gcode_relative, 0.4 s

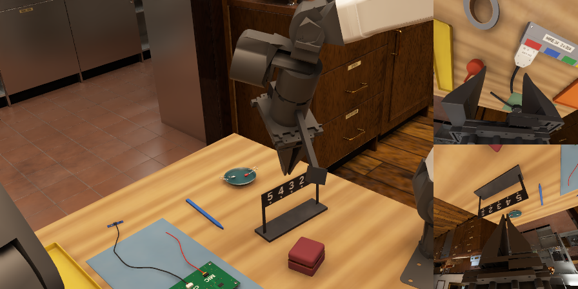R 295 -231 119, 38 -24 -89, 58 82 2, 5. L 399 296 123, -1 -4 -100, 4 100 -4, 75. Camera -47 359 538, 56 -68 -47, -80 -59 -9

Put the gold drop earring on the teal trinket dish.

T1 G91 G1 X76.6 Y-36.0 Z-13.7 A2.4 B2.1 C-13.6 S1.3
